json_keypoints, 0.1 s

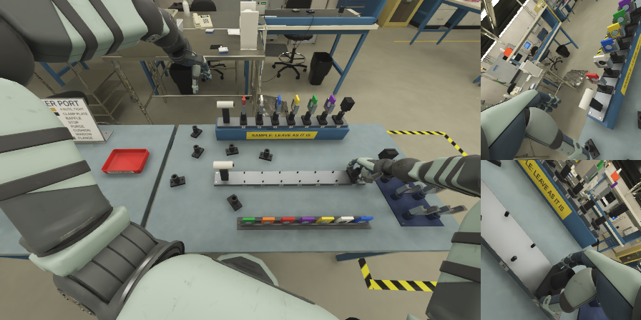R 603 -294 34, -2 0 -100, 93 37 -2, 54, tips 13 6 104, 19 72 105, 5 72 105, -9 36 47. L 582 332 307, 1 0 -100, -100 0 -1, 81, tips 13 10 103, 18 -89 104, 3 -89 105, -11 -90 102. Base. Head 20 54. Camera 124 25 597, 56 20 -81, 34 -94 0
{"right": {"points": [604.6, -293.7, 154.0, 568.2, -307.9, 34.7, 636.8, -280.7, 33.4], "thumb": [12.6, 5.6, 104.4], "index": [19.4, 72.4, 105.4], "middle": [5.0, 71.6, 105.1], "ring": [-8.8, 36.1, 47.1]}, "left": {"points": [581.4, 331.7, 427.3, 531.8, 331.9, 307.1, 632.4, 331.9, 307.6], "thumb": [12.6, 10.3, 103.3], "index": [17.7, -89.0, 104.3], "middle": [3.4, -89.5, 105.3], "ring": [-10.6, -90.1, 102.1]}, "base": [0.0, 0.0, 0.000], "head": [0.349, 0.935]}

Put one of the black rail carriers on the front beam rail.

{"right": {"points": [603.4, -295.5, 152.3, 575.5, -305.2, 32.3, 630.2, -283.5, 32.2], "thumb": [12.9, 16.7, 103.8], "index": [19.9, 68.9, 105.5], "middle": [5.0, 64.9, 104.3], "ring": [-8.7, 36.1, 47.0]}, "left": {"points": [581.5, 331.9, 427.2, 531.9, 332.1, 307.0, 632.5, 332.1, 307.5]}}
